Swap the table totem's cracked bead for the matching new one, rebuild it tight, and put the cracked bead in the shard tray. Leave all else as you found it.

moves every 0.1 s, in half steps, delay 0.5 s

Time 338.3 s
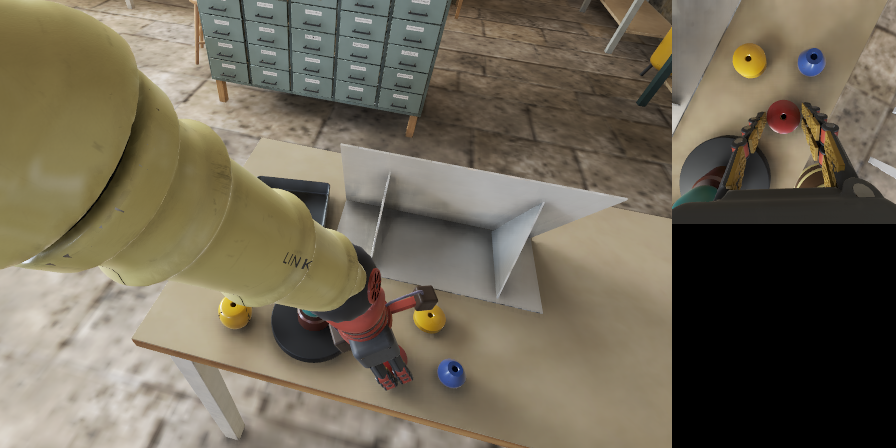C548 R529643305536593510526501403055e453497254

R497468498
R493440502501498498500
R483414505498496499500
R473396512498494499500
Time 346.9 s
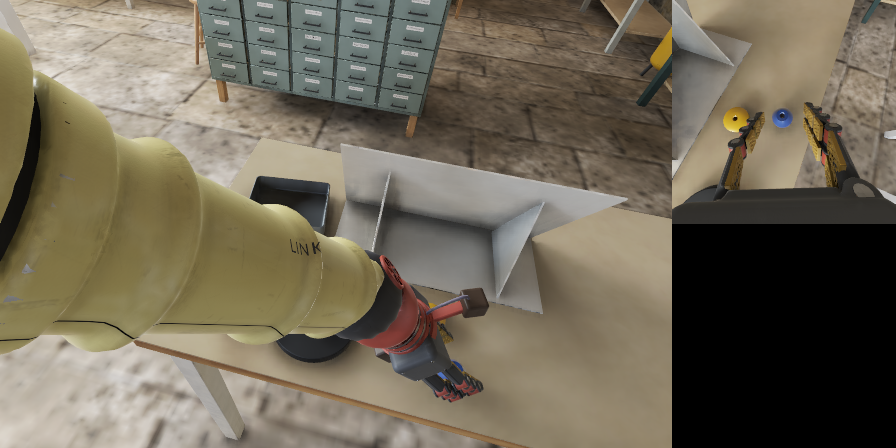C548 R550630298559580510517499401064e450498245

hold
R498498499
hold
hold
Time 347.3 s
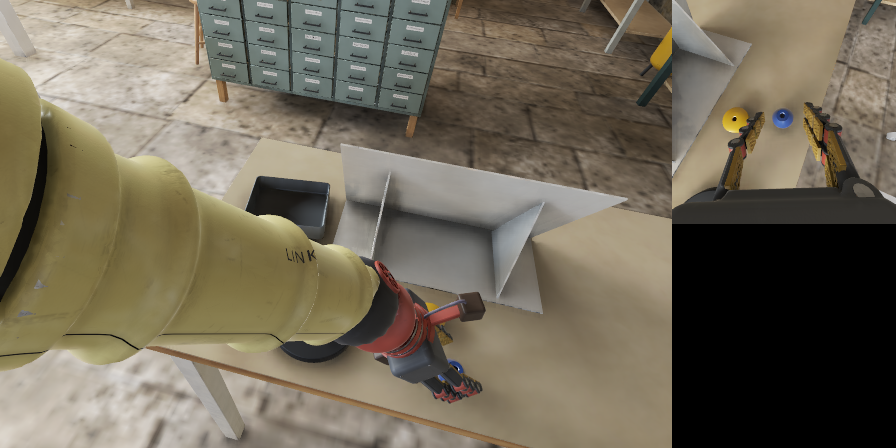C548 R549630298560579511517500401064e449499245

hold
R501510498
R504524501
R507542501
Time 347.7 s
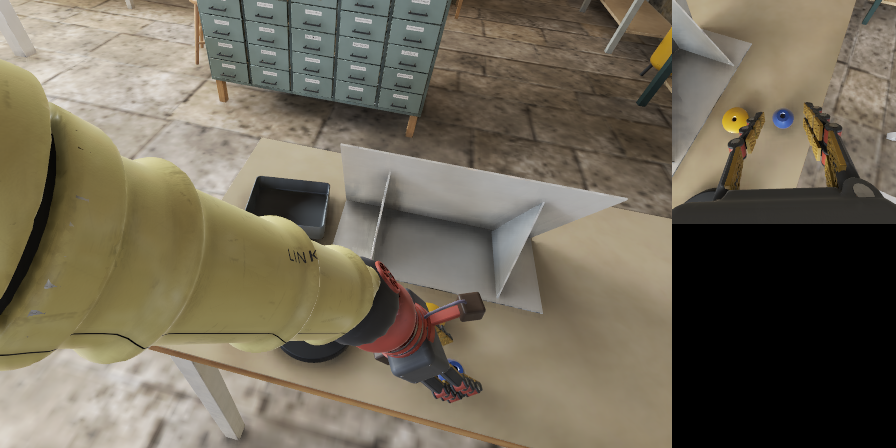C548 R550631298560579511517500401064e449499245

R512544501500500500493
R508538499
R504522501
R500508500
hold
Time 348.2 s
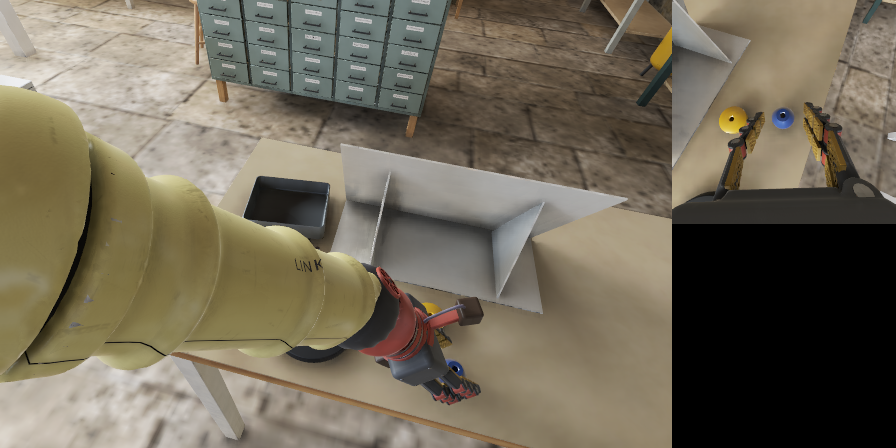C548 R551636299560579510517500401064e451504246

hold
hold
hold
hold
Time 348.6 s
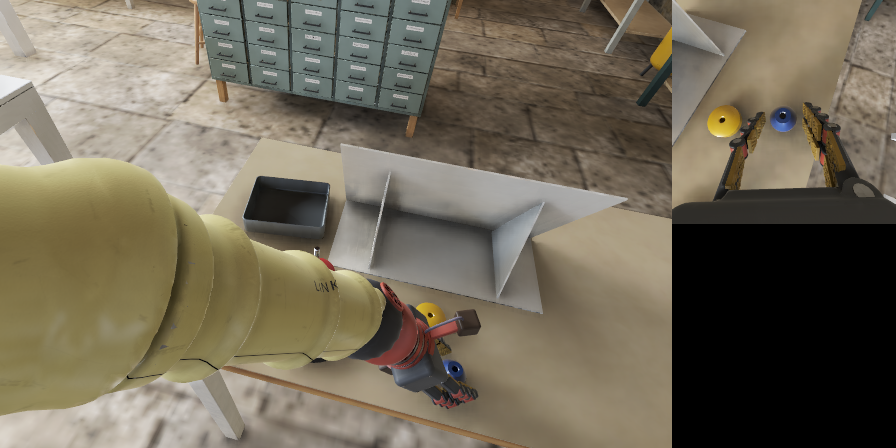C548 R552642299560580510517500401058e453509247

hold
hold
hold
R497494495
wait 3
R498496499500500500476
hold
hold
